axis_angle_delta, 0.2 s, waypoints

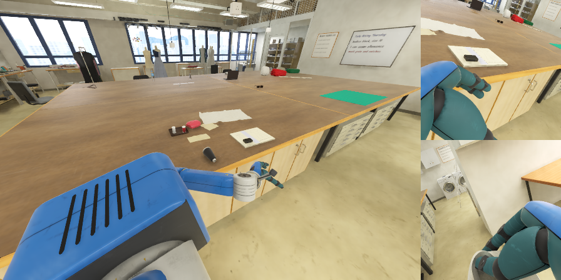R 649 -184 1253, 65 59 -48, 67 -74 0, 0, tips 17 41 124, 17 55 125, 6 45 63. L 561 273 969, 78 -38 -50, -44 -90 0, 96, tips 15 12 123, 21 -106 124, 4 -106 125. Base. Head 55 32. Camera 103 74 1409, 48 70 -53, 82 -57 0

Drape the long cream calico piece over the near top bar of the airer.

right position: 0.0 0.0 0.0; rotation: 0.74 -0.64 0.20 0.1; thumb: 0.0 1.2 -0.5; index: 0.1 -1.4 -0.5; middle: 0.0 0.0 -0.1
left position: 0.1 0.0 0.0; rotation: -0.43 0.90 -0.06 0.3
base: 4.2 -0.1 0.4
